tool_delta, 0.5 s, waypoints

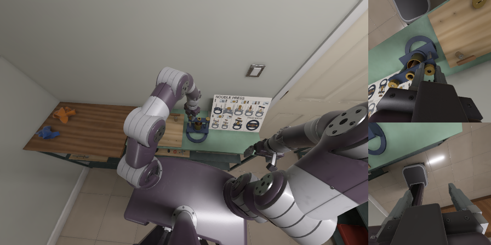R 357 605 171, 0 100 0, 97 0 -23, 94. L 48 705 473, 0 100 0, -74 0 67, 27. Camera 936, 0 85 52, 100 0 0

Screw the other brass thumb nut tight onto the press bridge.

R500500500500500500500 L501500501500500534488
